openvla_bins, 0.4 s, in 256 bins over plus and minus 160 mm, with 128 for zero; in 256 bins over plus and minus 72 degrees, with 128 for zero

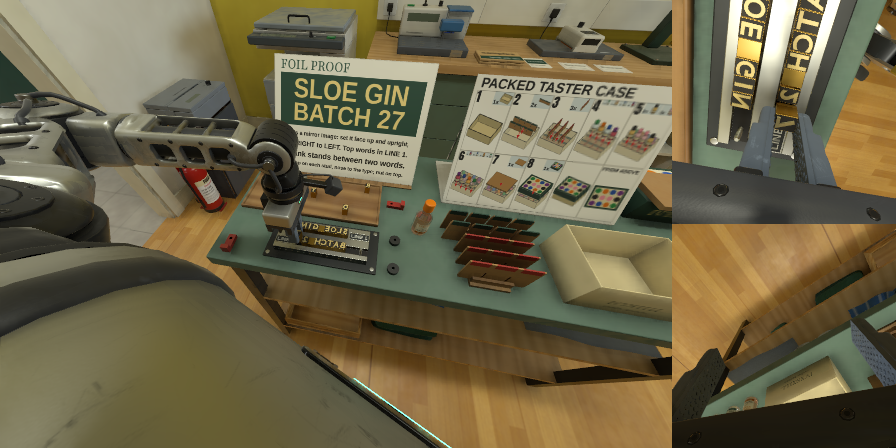R 418 155 129, 0 62 79, -85 -41 32, 110. L -88 19 486, 0 62 79, -19 77 -60, 18. Base. Head 31 52. Camera 453, 0 -62 -79

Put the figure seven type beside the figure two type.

128 128 128 128 128 128 255 130 135 137 128 128 128 32 128 128 128 128 128
